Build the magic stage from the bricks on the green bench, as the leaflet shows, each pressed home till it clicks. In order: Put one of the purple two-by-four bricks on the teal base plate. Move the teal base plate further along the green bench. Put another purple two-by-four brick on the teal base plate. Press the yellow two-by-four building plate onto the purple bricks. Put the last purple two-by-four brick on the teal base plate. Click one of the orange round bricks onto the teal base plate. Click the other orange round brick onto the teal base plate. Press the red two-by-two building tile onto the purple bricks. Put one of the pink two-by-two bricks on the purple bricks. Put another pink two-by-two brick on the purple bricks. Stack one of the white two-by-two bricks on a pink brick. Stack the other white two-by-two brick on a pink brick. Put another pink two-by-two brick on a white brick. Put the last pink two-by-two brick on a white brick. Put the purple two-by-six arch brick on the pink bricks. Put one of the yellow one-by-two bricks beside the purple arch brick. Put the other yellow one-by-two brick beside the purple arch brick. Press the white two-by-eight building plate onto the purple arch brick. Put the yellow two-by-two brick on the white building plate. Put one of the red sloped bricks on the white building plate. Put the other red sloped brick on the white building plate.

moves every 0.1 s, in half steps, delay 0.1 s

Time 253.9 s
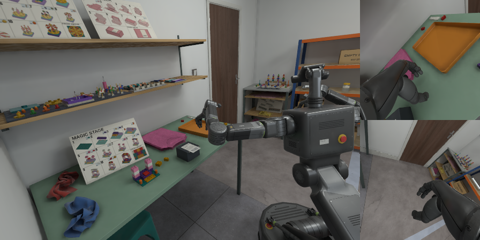C519 R737627583500600500486500599044t515517625i524576625m506576625r490540566l479539560e802615524 L534629559500600500555500416053t515488624i524419626m506419625r490460566l478461559e539597460

L597528554
L597530554500504500500
L597530554
L596528552
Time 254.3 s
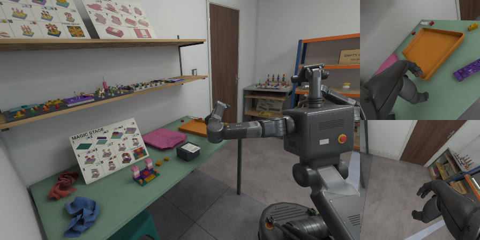C519 R737627583500600500486500599044t515517625i524576625m506576625r490540566l479539560e802615524 L553635569500600500553500415053t515488624i524419626m506419625r490460566l478461559e539602474

L594528550502502500500e516522587
L594528550502504500500e520520585
L588528548
L572532539500502500500
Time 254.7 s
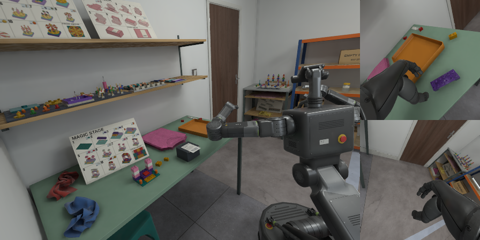C519 R737627583500600500486500599044t515517625i524576625m506576625r490540566l479539560e802615525 L572641580500600500551500414053t515488624i524419626m506419625r490460566l478461559e542607490

L551534526500502500500
L527532513
L510526504
L502516498
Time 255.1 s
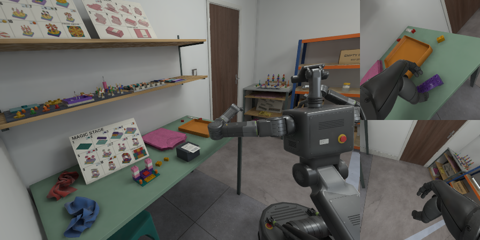C519 R737627583500600500486500599044t515517625i524576625m506576625r490540566l479539560e802615524 L581648585500600500551500414053t515488624i524419626m506419625r490460566l478461559e545611501

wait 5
L498498498
hold
L498498498
hold
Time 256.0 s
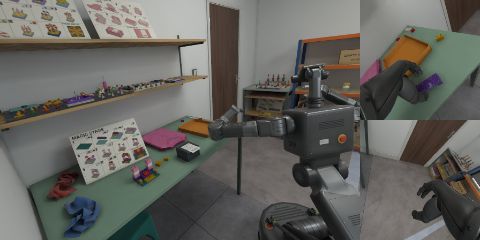C519 R737627583500600500486500599044t515517625i524576625m506576625r490540566l479539560e802615524 L581649585500600500551500414053t515488624i524419626m506419625r490460566l478461559e545612500

hold
L502508498t500495500i500505500m500505500
L504516498
L506522496t500495500i500505500m500505500
L502520498t500496500i500506500m500505500
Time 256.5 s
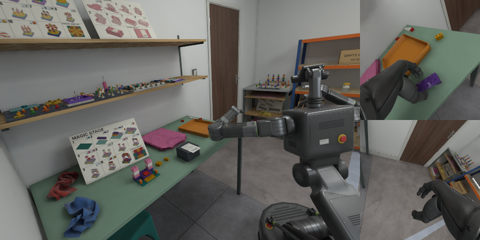C519 R737627583500600500486500599044t515517625i524576625m506576625r490540566l479539560e802615524 L581652585500600500551500414045t515484624i524424626m506424625r490460566l478461559e545613500

L500514498t500496500i500506500m500505500
L500506498t500496500i500506500m500505500
Lt500496500i500506500m500505500
L500500498t500496500i500506500m500505500
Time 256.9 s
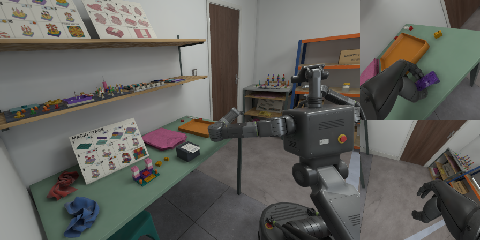C519 R737627583500600500486500599044t515517625i524576625m506576625r490540566l479539560e802615524 L581654585500600500551500414034t515479624i524431626m506430625r490460566l478461559e546614500

Lt500496500i500506500m500505500
Lt500501500i500501499m500505500
Lt500495499i499504499m500501499
Lt501485497i499508498m500505498r500500498l500500498
Lt502475493i498512497m499508496r500500497l501500497
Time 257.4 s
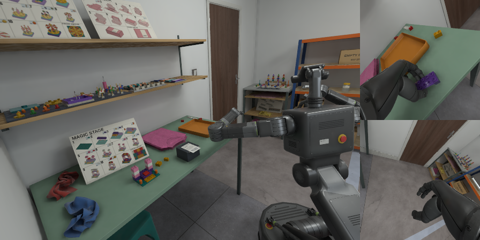C519 R737627583500600500486500599044t515517625i524576625m506576625r490540566l479539560e802615524 L581655585500600500551500414029t515479625i524435625m506435625r490460566l478461559e546614500

Lt503473492i498513496m499510496r500500497
Li498515496m499512496r500500497l501499497
L500488498i498515495r500500497
L498468498r500500497l500500498
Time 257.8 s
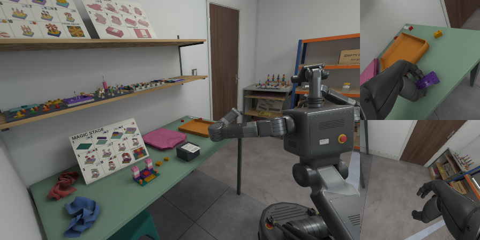C519 R737627583500600500486500599044t515517625i524576625m506576625r490540566l479539560e802615524 L581655585500600500551500414026t515476624i524435626m506434625r490460562l479461556e546614500

L480450491500504500500t503474492r500500497l500500498
L453444480500508500500
L429448469500512500500r500499497l500499498
L414456462500514498500
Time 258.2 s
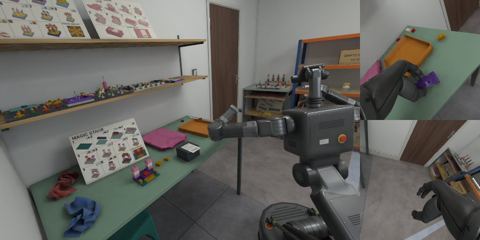C519 R737627583500600500486500599044t515517625i524576625m506576625r490540566l479539560e802615524 L577647583500600500548500413026t515476624i524436626m506435625r490460559l479460553e544611497

L408460460500514498500
L410464462500514500500r499499499l500499499
L420468466500512500500
L435472473500510500500
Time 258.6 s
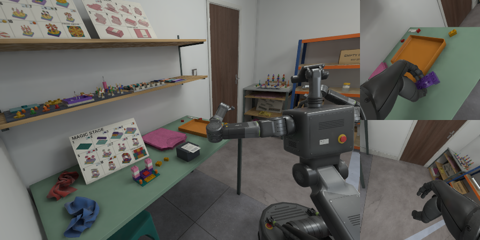C519 R737627583500600500486500599044t515517625i524576625m506576625r490540566l479539560e802615524 L560639576500600500540500408026t515476624i524436626m506435625r490459557l478459552e540605481

L451478478500506500500r500498499
L465484484502504500500
L479490489
L492494494500502500500
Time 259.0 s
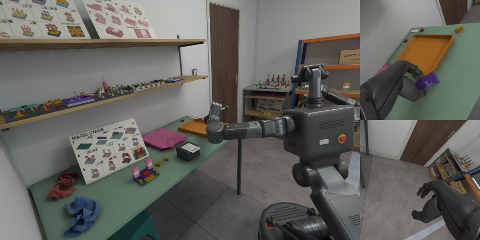C519 R737627583500600500486500599044t515517625i524576625m506576625r490540566l479539560e802615524 L549635572501600500535500406026t515476624i524436626m506435625r490457556l478459551e539602473

hold
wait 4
L502498498
hold
L502498498
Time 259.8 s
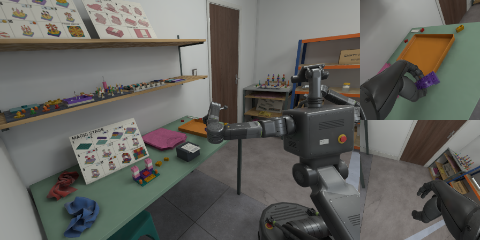C519 R737627583500600500486500599044t515517625i524576625m506576625r490540566l479539560e802615524 L548635571501600500534500406026t515476624i524436626m506435625r490457556l478459551e539602472

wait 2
B502501503
B508505511
B516511524
B524517537
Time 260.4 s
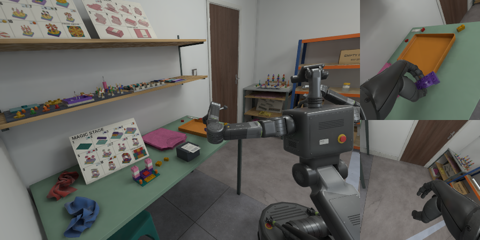C519 R735627584500600501485499599044t515517625i524576625m506576625r490540566l479539560e800615527 L546634570500600500535500406026t515476624i524436626m506435625r490457556l478459551e538602472

B531522548
B537526558
B542530566
B544533571
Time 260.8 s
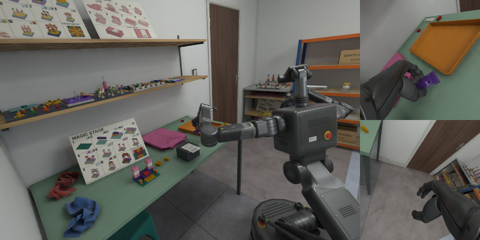C519 R706627602500600500471500596044t515517625i524576625m506576625r490540566l479539560e779615555 L521634562500600500548500412026t515476624i524436626m506435625r490457556l478459551e526602463

B547536576
B547535576
B547535575
B546534573
